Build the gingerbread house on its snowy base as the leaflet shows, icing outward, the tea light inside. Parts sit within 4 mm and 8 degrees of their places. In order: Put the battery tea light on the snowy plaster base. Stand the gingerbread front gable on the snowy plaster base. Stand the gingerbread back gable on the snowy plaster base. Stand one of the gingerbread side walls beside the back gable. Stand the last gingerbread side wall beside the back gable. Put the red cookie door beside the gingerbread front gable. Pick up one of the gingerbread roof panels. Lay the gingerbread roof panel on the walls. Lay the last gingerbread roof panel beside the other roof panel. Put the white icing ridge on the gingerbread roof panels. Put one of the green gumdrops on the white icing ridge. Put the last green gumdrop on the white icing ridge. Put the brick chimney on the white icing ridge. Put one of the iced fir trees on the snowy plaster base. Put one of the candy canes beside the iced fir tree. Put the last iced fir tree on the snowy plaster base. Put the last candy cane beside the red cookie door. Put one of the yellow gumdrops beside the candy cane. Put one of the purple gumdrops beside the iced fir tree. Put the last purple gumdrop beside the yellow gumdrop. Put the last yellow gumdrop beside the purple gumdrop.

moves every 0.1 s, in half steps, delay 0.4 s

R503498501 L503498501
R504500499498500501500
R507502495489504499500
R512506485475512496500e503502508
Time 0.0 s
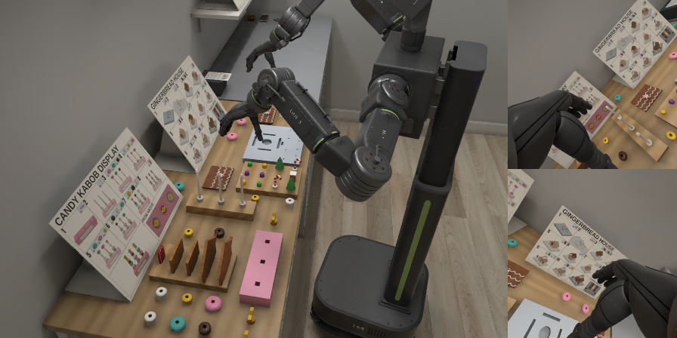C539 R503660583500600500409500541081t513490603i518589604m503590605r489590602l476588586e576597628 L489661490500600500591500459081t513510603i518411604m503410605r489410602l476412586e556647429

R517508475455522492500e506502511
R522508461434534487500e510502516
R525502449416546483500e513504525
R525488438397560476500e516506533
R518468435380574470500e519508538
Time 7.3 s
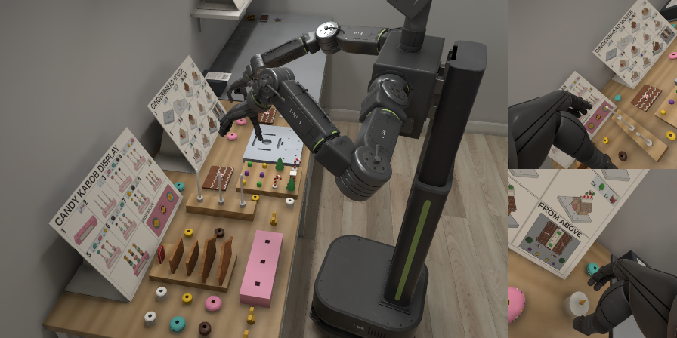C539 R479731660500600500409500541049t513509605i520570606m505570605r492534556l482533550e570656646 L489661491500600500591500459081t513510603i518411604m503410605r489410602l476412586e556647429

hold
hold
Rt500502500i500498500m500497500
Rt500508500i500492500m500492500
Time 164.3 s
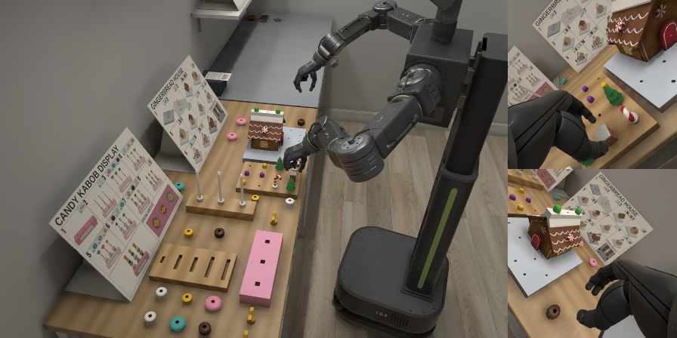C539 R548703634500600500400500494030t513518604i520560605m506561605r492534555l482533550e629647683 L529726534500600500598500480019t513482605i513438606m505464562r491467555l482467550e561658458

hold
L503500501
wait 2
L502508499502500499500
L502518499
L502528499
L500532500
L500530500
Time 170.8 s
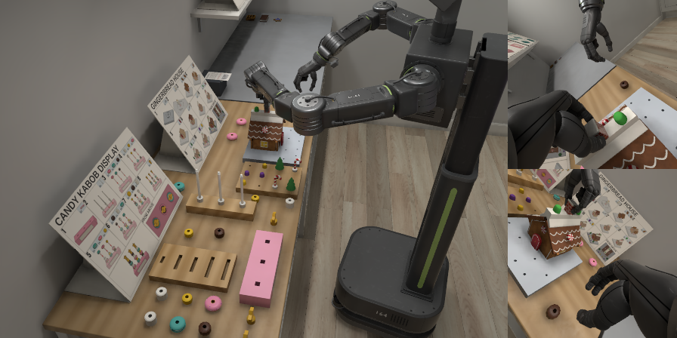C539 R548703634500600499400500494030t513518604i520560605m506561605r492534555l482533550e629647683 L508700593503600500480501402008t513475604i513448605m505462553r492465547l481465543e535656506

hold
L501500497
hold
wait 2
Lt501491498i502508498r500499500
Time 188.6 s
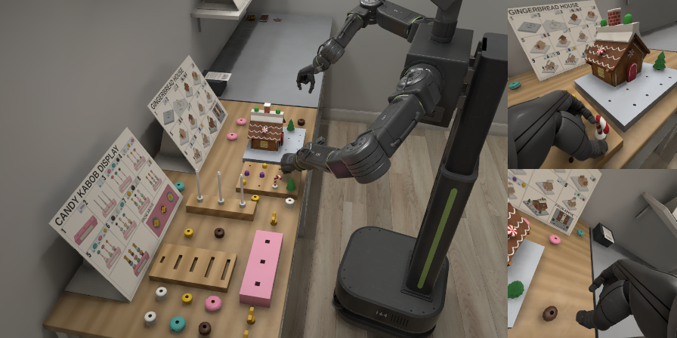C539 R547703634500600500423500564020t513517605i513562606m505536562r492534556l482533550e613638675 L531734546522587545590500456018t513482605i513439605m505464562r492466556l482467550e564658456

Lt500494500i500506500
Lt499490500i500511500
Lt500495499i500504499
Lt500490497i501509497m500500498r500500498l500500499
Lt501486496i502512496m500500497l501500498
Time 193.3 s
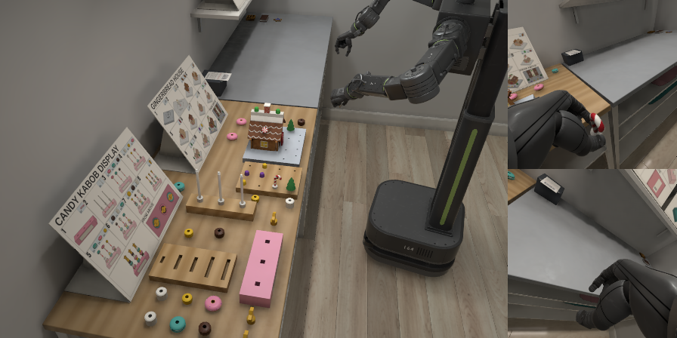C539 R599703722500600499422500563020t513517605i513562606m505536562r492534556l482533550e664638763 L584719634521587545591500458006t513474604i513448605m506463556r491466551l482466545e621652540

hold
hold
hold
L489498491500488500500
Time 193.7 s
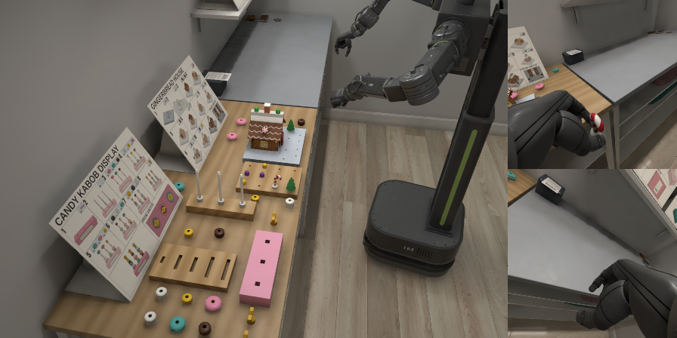C539 R599703721500600500422500563020t513517605i513562606m505536562r492534556l482533550e664638763 L584720633521587545591500458006t513474604i513448605m506463556r491466551l482466545e621652540

L475498481500476500500
L452500466500456500500
L433500453500440500500
L419500443501428502500
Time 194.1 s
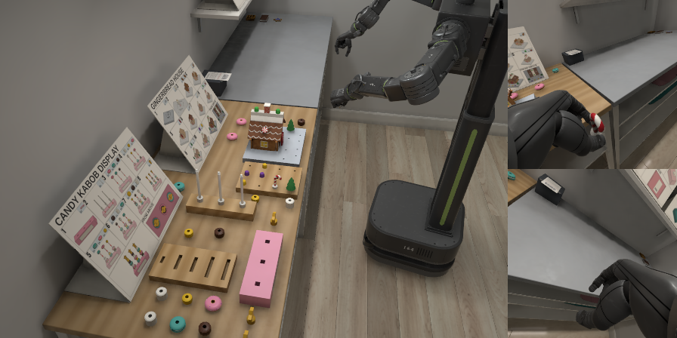C539 R599703721500600500422500563020t513517605i513562606m505536562r492534556l482533550e664638763 L584720633521587545591500458006t513474604i513448605m506463556r491466551l482466545e621652540

L411500440501420502500t501494498i501506498r500499499
L409502438499418503500t501492498i501507498m500499499l500500499
L407502439499416503500t501491498i501508498r500499498
L407504439498416501500t501490497i502509497m500499498l500499498
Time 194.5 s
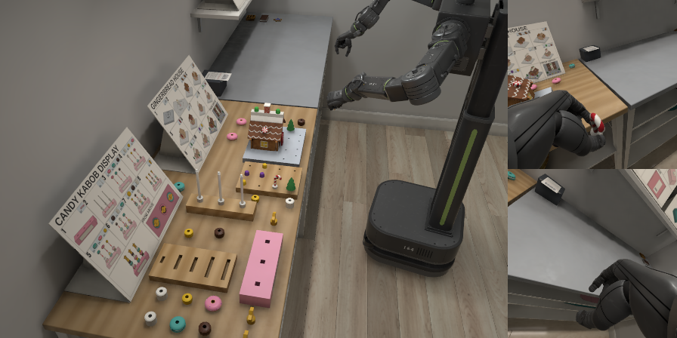C539 R599703721500600500422500563020t513517605i513562606m505536562r492534556l482533550e664638763 L576720629512587548597499478006t513474604i513448605m506463556r491466551l482466545e622652539

L407506439500416500500t501489497i502511497r500499498
L408508441500416500500m500500498e449524547
L408512443498418501500
L411518444498420501500r500500499
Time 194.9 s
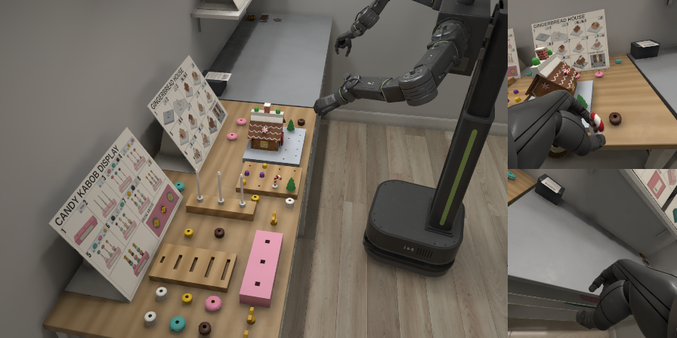C539 R599703721500600500422500563020t513517605i513562606m505536562r492534556l482533550e664638763 L560720618488587549597500524006t514473604i513448605m506463555r491465550l482466545e620653541

L419524450498426501500
L443534465498446501500
L470540481498468501500
L489530493
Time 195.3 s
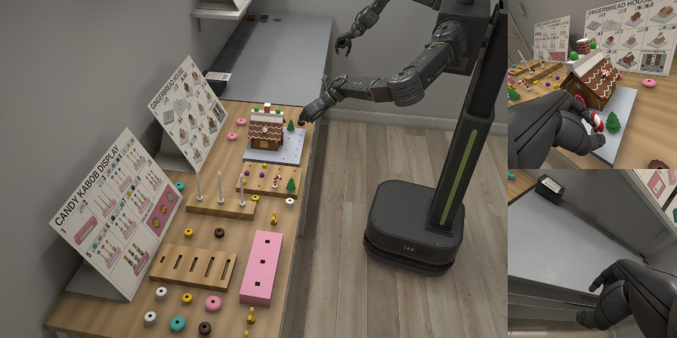C539 R599703721500600500422500563020t513517605i513562606m505536562r492534556l482533550e664638763 L543722608467587538574499567006t514473604i513448605m506462553r491464548l482465543e612657547

L499516498t501491497i501509497
Lt500495498i500506498
Lt500496499i500504499m500500501r500500501l500500501
Lm500500502r500500502
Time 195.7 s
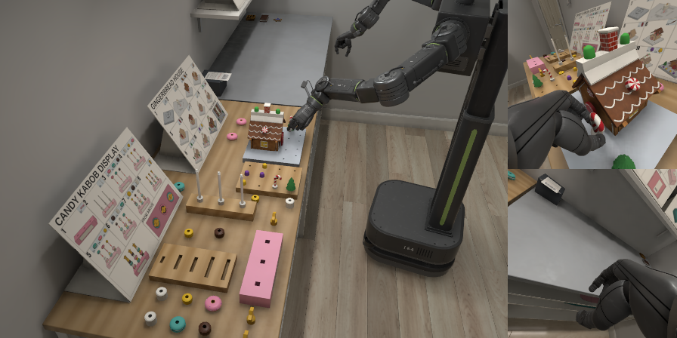C539 R599703721500600500422500563020t513517605i513562606m505536562r492534556l482533550e664638763 L531727600456587524547499588006t514473604i513448605m506462553r492464547l482465543e606663556

L502498499t501495499m500500503l501501502
L501498496498496501500r500501501
L502500493496494501500
L502502493
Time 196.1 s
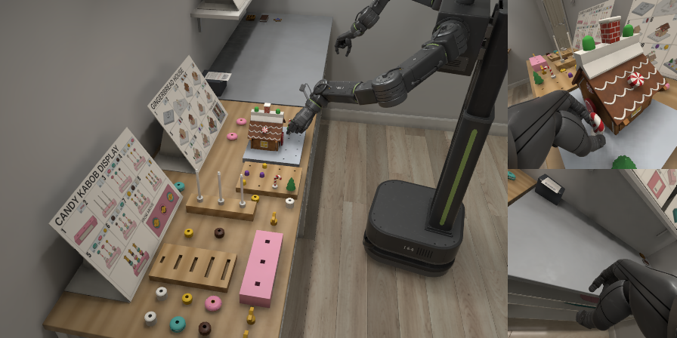C539 R599703721500600500422500563020t513517605i513562606m505536562r492534556l482533550e664638763 L530730600456587523545500589007t513474604i513448605m506462553r492464547l482465543e605664557

L501504497496498501500
L502506499
L503508501
L503508501
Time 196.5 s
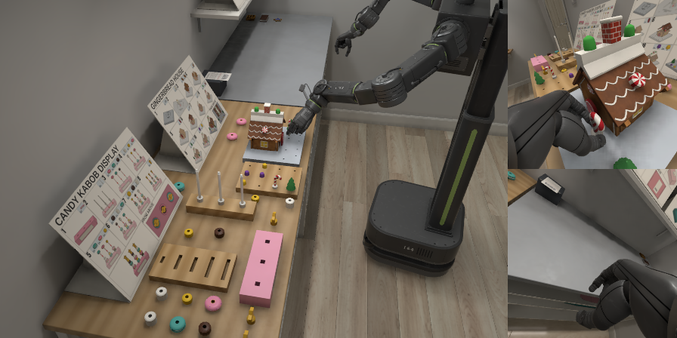C539 R599703721500600500422500563020t513517605i513562606m505536562r492534556l482533550e664638763 L530730599455587521544501590007t514474604i513447605m506463556r492465549l482466545e605664558

L503508501
L502506499
L502504499
L502502499
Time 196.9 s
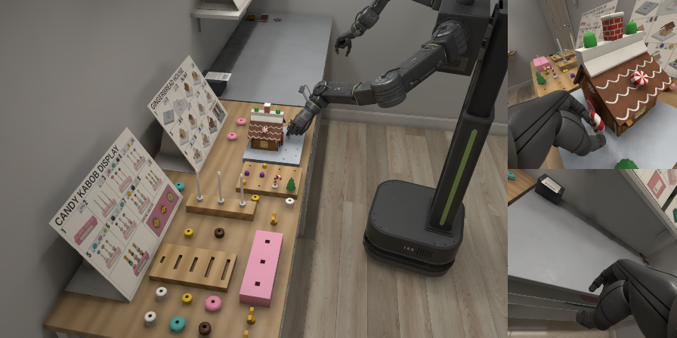C539 R599703721500600500422500563020t513517605i513562606m505536562r492534556l482533550e664638763 L530731599455587519543502590007t514474604i513447605m506463556r492465549l482466545e605665558

L503502501
L503504501
L503506501
L502506499
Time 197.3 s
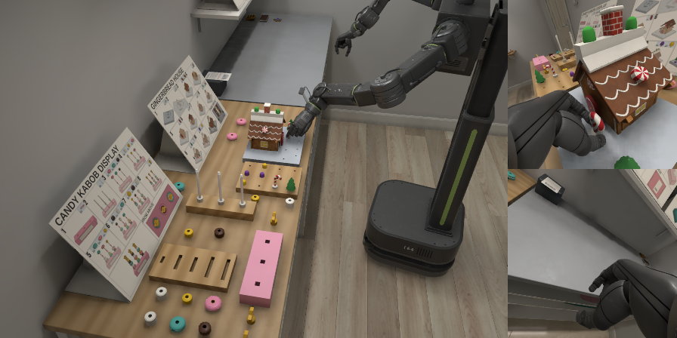C539 R599703721500600500422500563020t513517605i513562606m505536562r492534556l482533550e664638763 L530733599455587519543502590007t514474604i513447605m506462556r492465549l482466545e605665559

L502506499
L503504501t499495499
hold
hold
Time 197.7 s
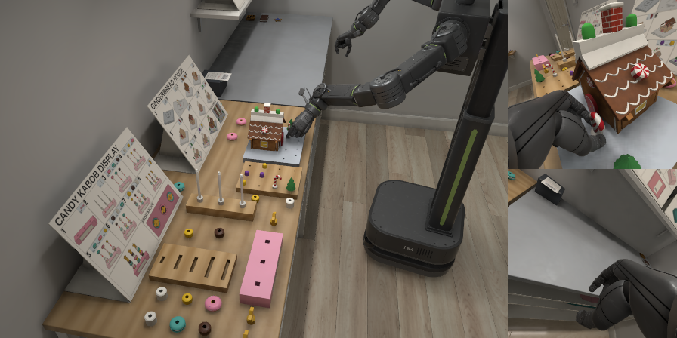C539 R599703721500600500422500563020t513517605i513562606m505536562r492534556l482533550e664638763 L530734599455587519543502590007t514474604i513447605m506463556r492465549l482466545e605666559

hold
Lt500496499
L502500499t500499500i500501500
Lt500501500i500499500
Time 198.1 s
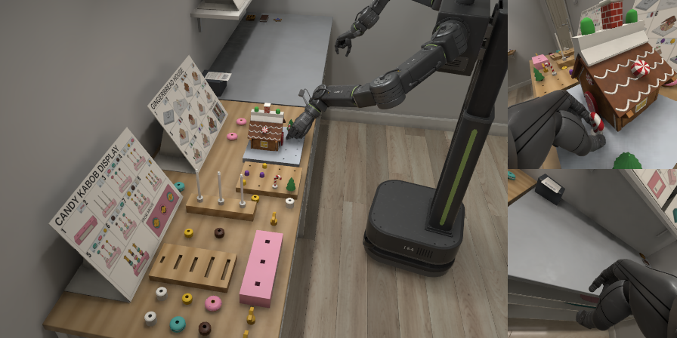C539 R599703721500600500422500563020t513517605i513562606m505536562r492534556l482533550e664638763 L530735599455587519543502590007t513474604i513447605m506462556r492465549l482466545e605666559

Lt500501500i500499500
Lt500502500i500498500
Lt500503500i500498500
Lt500507500i500495500m500500501r500500501l500500501
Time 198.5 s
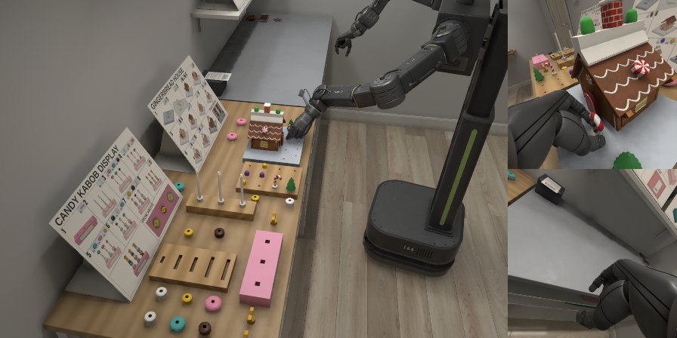C539 R599703721500600500422500563020t513517605i513562606m505536562r492534556l482533550e664638763 L530735599455587519543502590007t513474605i513447606m506462556r492465549l482466545e605667559

Lt499508500i500496500m500501503r500501502l500501502
Lt499507500m500501504r500502503l500502502
L503496501t499506500m500501504l500501502
L508488499t499509500i500496500m500500503r500500502
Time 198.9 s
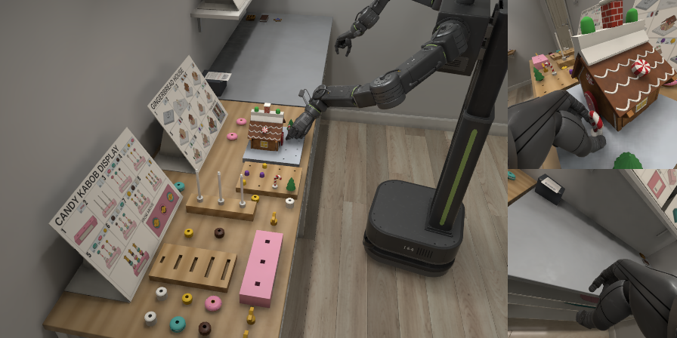C539 R599703721500600500422500563020t513517605i513562606m505536562r492534556l482533550e664638763 L530735598455587519543502590010t513475604i513444606m506462556r492465549l482466545e605667559

L515474495t499509500r500500502l501500501
L519458481500498500500t500502500m499500502l501500501
L521444463t500498500r500500502l500500502
L521438431500494500500
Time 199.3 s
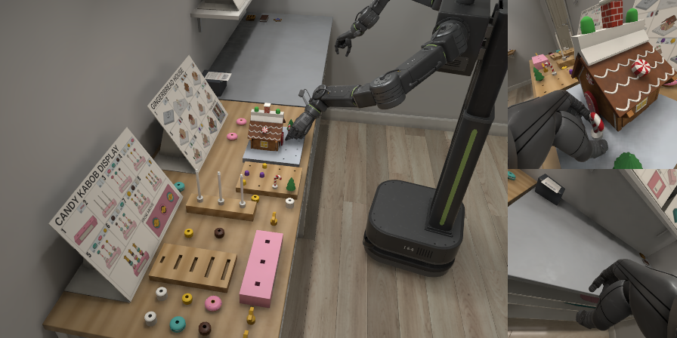C539 R599703721500600500422500563020t513517605i513562606m505536562r492534556l482533550e664638763 L530735598455587519543502590018t513482604i513441606m506464560r492467553l482468548e605667559

L519440401502492499500r500499501
L516448376501488497500
L516456361501488497500
L512466356499486498500
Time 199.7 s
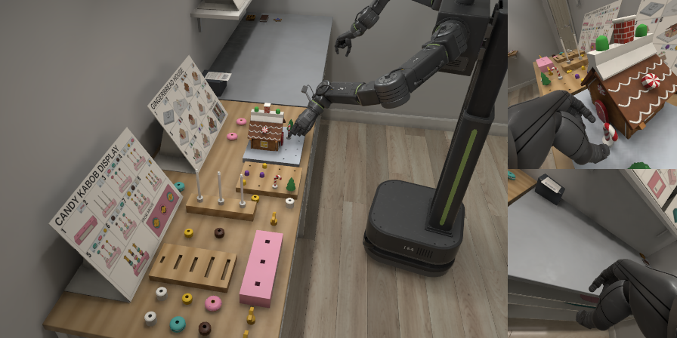C539 R599703721500600500422500563020t513517605i513562606m505536562r492534556l482533550e664638763 L533728595455587519542502591023t513486604i513437606m505464562r492467555l482468549e607663555

L511472354499486498500
L509478353499486498500
L507482354500488500500
L503488351500486500500
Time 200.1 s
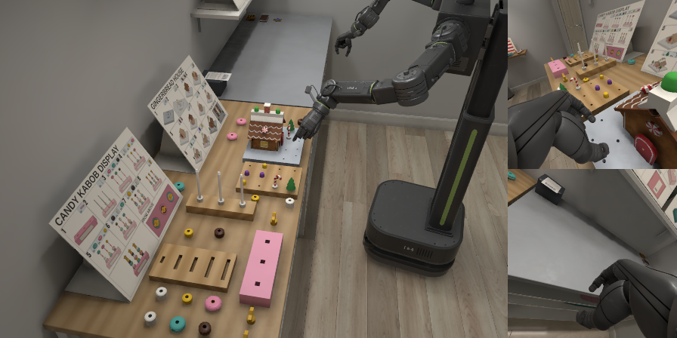C539 R599703721500600500422500563020t513517605i513562606m505536562r492534556l482533550e664638763 L535719573454587517536501593023t513485604i513437606m505464563r492466555l482467550e616655544

L502494353500486500500
L500502358499486498500
L494512373499488498500
L489524413
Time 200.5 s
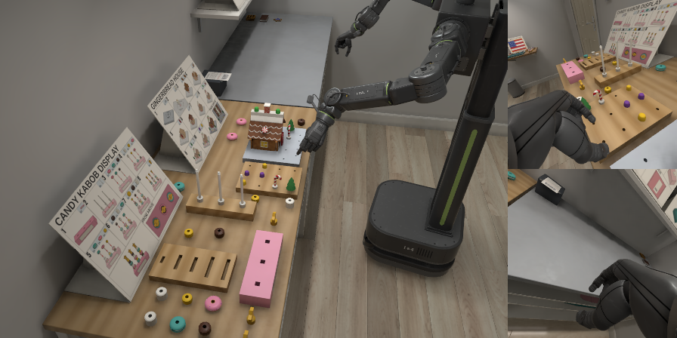C539 R599703721500600500422500563020t513517605i513562606m505536562r492534556l482533550e664638763 L536716548454588513529500596023t513485604i513437606m505464563r492466555l482467550e625649537

L484532455
L488524485
L494512500
L501502502
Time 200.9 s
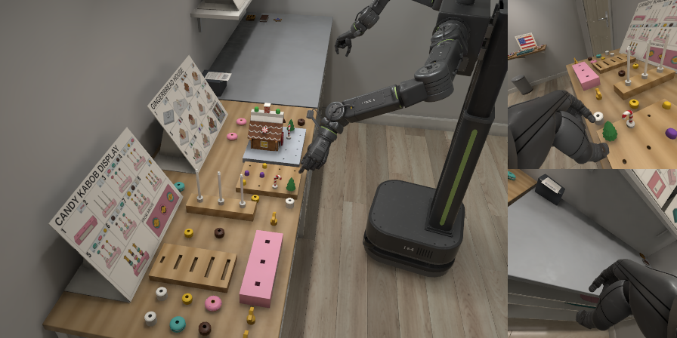C539 R599703721500600500422500563020t513517605i513562606m505536562r492534556l482533550e664638763 L535717524454588510521500598023t513485604i513437606m505464563r492466555l482467550e629646535

hold
hold
L495514504500498500500
L487530505
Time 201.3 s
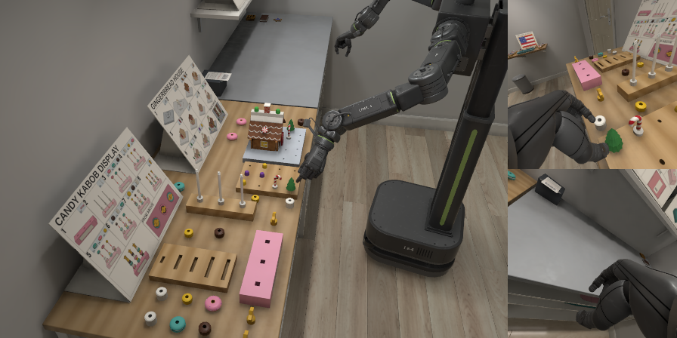C539 R599703721500600500422500563020t513517605i513562606m505536562r492534556l482533550e664638763 L533721520454588510521500598023t513485604i513437606m505464563r492466555l482467550e626649536

L479542507
L479544507
L479540507
L484534503
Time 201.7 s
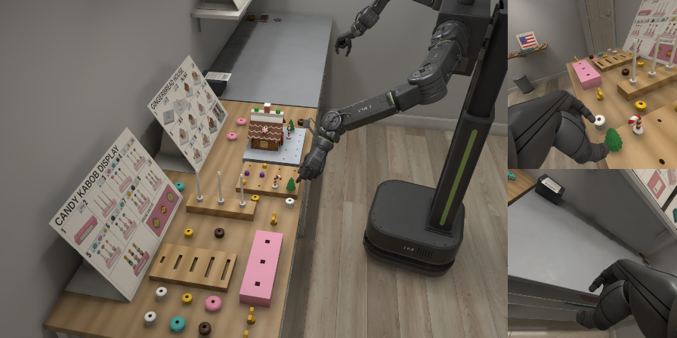C539 R599703721500600500422500563020t513517605i513562606m505536562r492534556l482533550e664638763 L532723520454588510520500598023t513485604i513437606m505464563r492466555l482467550e625650537

L491522503
hold
hold
hold
